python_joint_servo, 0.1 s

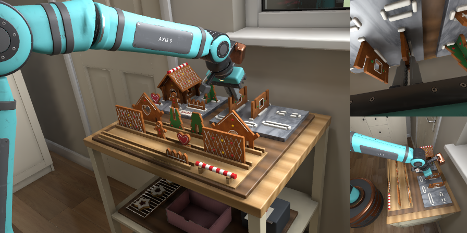R joints -8 15 95 7 40 -13, 892 131 79, 48 15 -87, -29 96 0, 7. Camera 238 -586 482, 46 78 -42, 83 -55 -13
arm.servo_j([-0.135, 0.261, 1.661, 0.124, 0.700, -0.231])
arm.gripper.move(0.007)

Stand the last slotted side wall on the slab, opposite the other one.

arm.servo_j([-0.136, 0.262, 1.661, 0.123, 0.700, -0.230])
arm.gripper.move(0.032)
